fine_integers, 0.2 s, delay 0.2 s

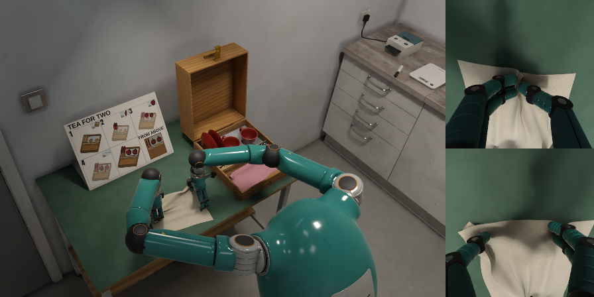R 527 121 15, -2 1 -100, -99 10 2, 93, tips 0 -55 144, 12 51 145, -12 60 144. L 540 315 14, -2 0 -100, 99 -12 -2, 0, tips 0 5 141, 12 -11 144, -12 -10 144. Base. Camera -436 742 1446, 57 -43 -70, -57 -82 5
52742,12085,1460,20970,-23300,-258,9309,0,-5490,14369,1152,5086,14506,-1151,5972,14425,54013,31523,1435,-23361,-20805,157,0,0,533,14130,1151,-1083,14412,-1152,-1010,14429,0,0,0

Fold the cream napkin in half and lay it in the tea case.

53010,11985,719,20952,-23316,-200,4905,0,-2676,14294,1152,2614,14447,-1152,3474,14630,54264,31570,855,-23386,-20817,136,0,0,-1072,13208,1151,560,13746,-1151,567,13797,4,1,0
